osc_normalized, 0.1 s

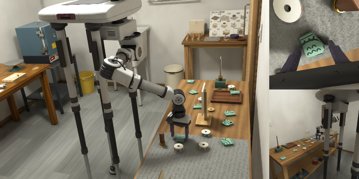R 621 -243 24, 0 0 -100, -100 -2 0, 66. Base. Camera 1110 -1451 877, -47 78 -40, 87 48 -10

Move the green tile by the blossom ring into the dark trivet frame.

[-0.003, 0.000, -0.007, 0.000, 0.000, 0.000, -0.20, 0.000, 0.000, 0.000]
